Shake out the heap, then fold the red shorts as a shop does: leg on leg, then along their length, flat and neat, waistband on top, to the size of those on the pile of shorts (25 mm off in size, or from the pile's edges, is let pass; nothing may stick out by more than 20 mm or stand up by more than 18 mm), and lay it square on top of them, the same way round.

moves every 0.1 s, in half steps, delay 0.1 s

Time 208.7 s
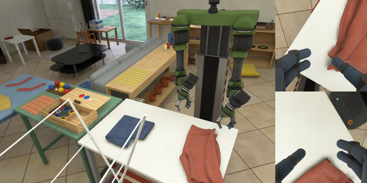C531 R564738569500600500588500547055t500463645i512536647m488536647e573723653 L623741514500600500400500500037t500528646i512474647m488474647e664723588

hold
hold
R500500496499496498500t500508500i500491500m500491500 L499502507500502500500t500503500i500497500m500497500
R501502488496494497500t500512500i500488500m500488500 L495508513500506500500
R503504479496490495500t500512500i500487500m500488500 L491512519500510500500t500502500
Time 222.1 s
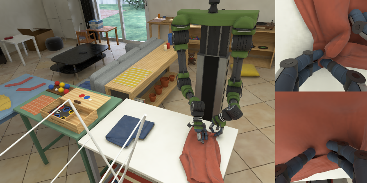C531 R588763508529594482553500585020t500481646i512518647m488518647e575715620 L612764522491599506414489549000t500506646i512495647m488496647e663723590

Ri500501500
hold
R501500502
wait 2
L501506502
hold
R499502503 L501504502
hold
R498504501
R495502498
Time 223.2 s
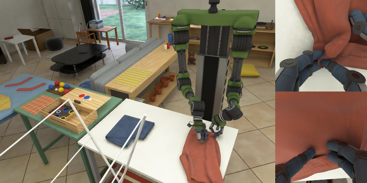C531 R588763509529594481553500585020t500481646i512518646m488518647e575716620 L612764522491599506414489549000t500506646i512495647m488496647e663723590

R492502497
R489502494i500501501 L499506503
R488502493501500502500
R488502493
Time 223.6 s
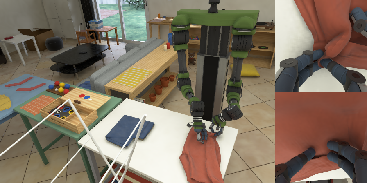C531 R587763508529594481553500584020t500481646i512519647m488518647e575715619 L612764522491599506414489549000t500506646i512495647m488496647e663723590

R485502492i500499500 L501504502
R485502492i500498500
R482502491
R482502491i500497500 L499506503
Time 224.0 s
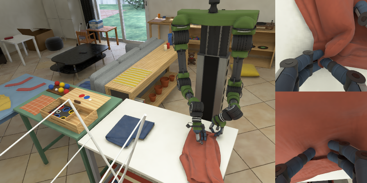C531 R585763506529594482554500584021t500481646i512520647m488518647e575714617 L612764522491599506414489549000t500506646i512495647m488496647e663723590

R482502491
R482502491i500495499
R485502492 L501504502
R485502492i500495499
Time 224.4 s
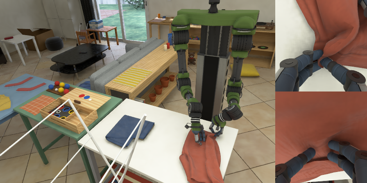C531 R583763505529594482554500584021t500481646i512521647m488518647e574714616 L612764522491599506414489549000t500506646i512495647m488496647e663723590

R488500493i500495499
R489500494
hold
hold
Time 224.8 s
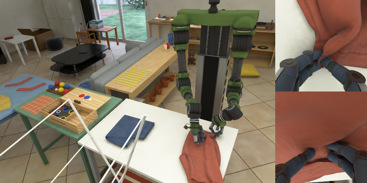C531 R581763504529594482554500584020t500481646i512519647m488518647e573713615 L612764522491599506414489549000t500506646i512496647m488496647e663723590

Ri500496499
R497500499
Ri500497499
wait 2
Ri500498499
L501498502t500474483i500519489m500522488
L501496502499498498500t500493494i500502496m500503496
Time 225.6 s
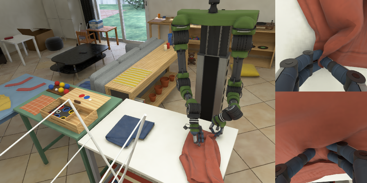C531 R581763503529594482553500585019t500481646i512516646m488518647e573713615 L612764522491599506414489549000t500506646i512495647m488496647e663723590

R499502503i500499500 L503494501t500517499i500481500m500486499
L504492500t500525500i500474500m500479499
L508490498t500528501i500474501m500472500
Ri500499500 L510488498t500515500i500486500m500482500
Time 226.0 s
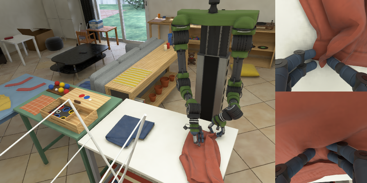C531 R581763503529594482553500585019t500481646i512516646m488518647e573713615 L613763522491599506413490549035t500528645i512474646m488477646e663723590

Ri500501500 L511486495t500505500i500495500m500491500
L511482495t500499500
L509484496
Ri500501501 L505488497
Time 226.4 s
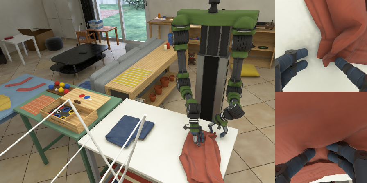C531 R581763503529594482553500585019t500481646i512517646m488518647e573713615 L615761521491599505413490548047t500532645i512469646m488469646e663723589

R501502502
Ri500501501
Ri500502501
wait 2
R499500503 L500492500499494498500
Ri500503501 L500482500499486498500
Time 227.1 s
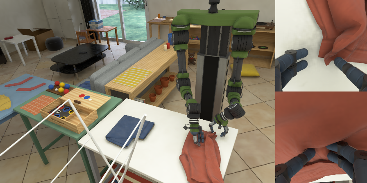C531 R581763503529594482553500585019t500481646i512517646m488518647e573713615 L615760521491599505413490548046t500532645i512469646m488469646e663723589

R499502503 L499474498500478496500
L499468498499470494500
Ri500503502 L499472498499464494500
L498478496499460494500
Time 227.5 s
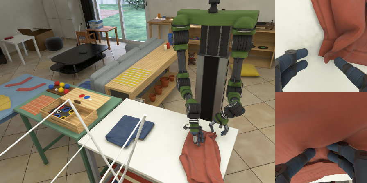C531 R581763503529594482553500585019t500481646i512517646m488518647e573713615 L615756520493600504408492538046t500532645i512469646m488469646e663723590

L496484497499456494500
R501502502 L494488496500454496500
L492490497498450496500
L490492498498450496500
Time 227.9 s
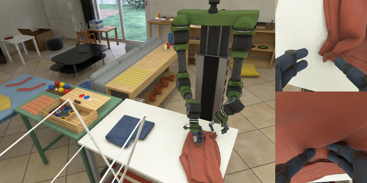C531 R581763503529594482553500585019t500481646i512517647m488518647e573713615 L615754519495600503402495519046t500532645i512469646m488469646e664723592

R502502504 L487494500497450495500
Ri500504501 L485494500497450495500
L483496501498452496500
L483496501498454496500
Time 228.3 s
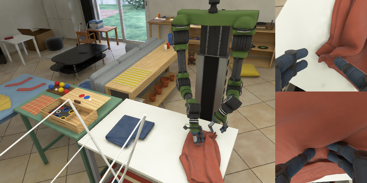C531 R581763503529594482553500585020t500481646i512518647m488518647e573713615 L612753519498600501401498489046t500532645i512469646m488469646e665723596

L481496502498458496500
L481498502498460496500
R499500503 L484498503499466498500
L486498502499472498500
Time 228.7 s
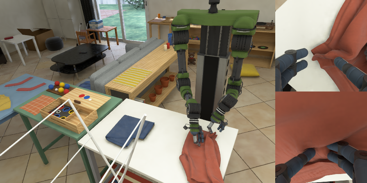C531 R581763503529594482553500585020t500481646i512518647m488518647e573713615 L610753519500600501406500466046t500532645i512469646m488469646e666723597

R501502502
hold
hold
hold
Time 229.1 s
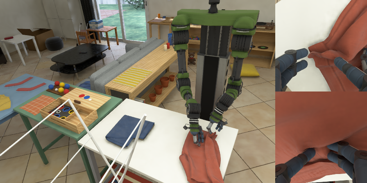C531 R581763503529594482553500585020t500481646i512519647m488518647e573713615 L608753519500600500409500458046t500532645i512469646m488469646e666723597

R502500504i500502500
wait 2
R499502503 L494500505500498500500t500501500
Ri500502501 L486502509
R499500503 L478506510
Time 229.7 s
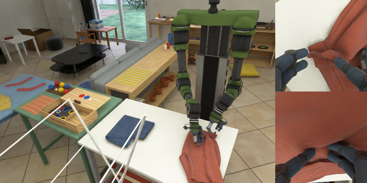C531 R581763503529594482553500585020t500481646i512519646m488518647e573713615 L608753519500600500410500457047t500532645i512469646m488469646e666723597

L474508510
L472512511
R501502502 L472514511
L476520511
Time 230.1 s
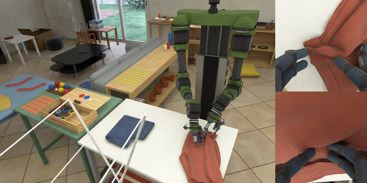C531 R581763503529594482553500585020t500481646i512519646m488518647e573713615 L604754520500600500410500457047t500533645i512469646m488469646e665723597

L482522508
Ri500501501 L487528506
L493530503
L498528501
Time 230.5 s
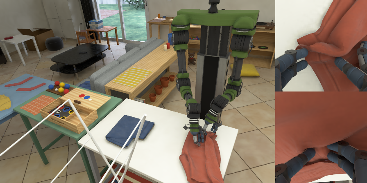C531 R581763503529594482553500585019t500481646i512518646m488517647e573713615 L601759521500600500410500457047t500533645i512469646m488469646e666723597

R501500502 L504524498
L510520493
R501502502m500504500 L511516490
Ri500501501 L509510491
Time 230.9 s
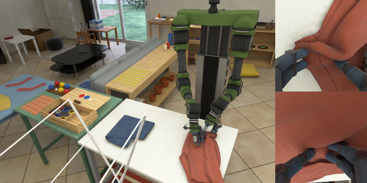C531 R581763503529594482553500585019t500481646i512519647m488515646e573713614 L602762521499600500410499457046t500532645i512469646m488469646e666723598

Rm500505500 Lt500501500
R502502504i500500501m500506501 Lt500501501
hold
Rm500505501
hold
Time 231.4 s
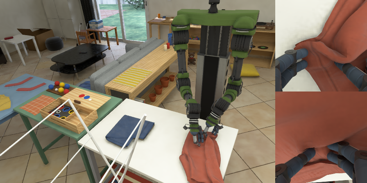C531 R581763503529594482553500585020t500481646i512519647m488519647e573713615 L603763520500600500410500457047t500533646i512469646m488469646e666723598

Ri500500501 Li500499500
L500500500
Ri500499501 L500502500
R502502504i500499500
Rm500502500 L498502501i500500501
Lt500501499
hold
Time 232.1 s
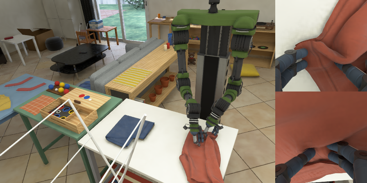C531 R581763503529594482553500585020t500481646i512518647m488519647e573713615 L603763520500600500410500457046t500532645i512469647m488469646e666723598

Rm500502500 L498502501
L498502501499500498500i500499500
Rm500502500
Rm500502500
hold
Lm500500501
hold
Rm500502501
R499498503500500500500t500496500i500504500m500506501
R501490506501500502500t500487500i500514499m500516500 L498502501i500498500
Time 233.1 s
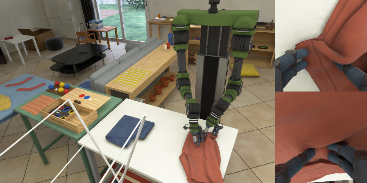C531 R581763503529594482553500585020t500481646i512518647m488518647e573713615 L603763520500600499410499456046t500532645i512469647m488469647e667723599

R501480511502500504500t500487500i500517499m500519500
R501468517501500506500t500490500i500517499m500518499 Lt500502501m500499500
R501462522502498508500i500508500m500513499
R498464529502498510500i500500501m500510499 Li500499500
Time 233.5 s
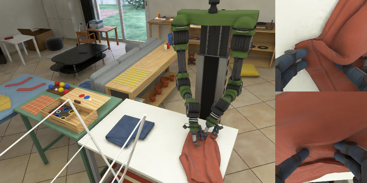C531 R580761505528595483553500585049t500468646i512535646m488534647e573714616 L603763520500600500410499456048t500533646i512468647m488468647e666723599

R495470537505496511500i500496501m500506499
R492478548506496513500m500503500 Lt500501500
R488484559507494514500m500497501 L499502503m500500499
R486488569507494514500m500493501 Lt500500499
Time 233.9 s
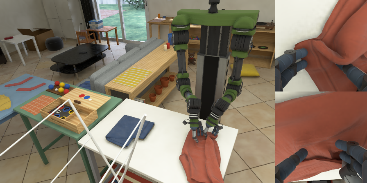C531 R579756510522596486551501586052t500467646i512532647m488540646e574716620 L603763520500600500410500456049t500534646i512468646m488468647e666723598

R486490575507492514500m500492501 L501504502
R489492576509492514500m500494500 Lt500499499i500500501
R494494573509494515500 Lt500499500
R501498568509494515500 Lt500495500i500504500m500503500
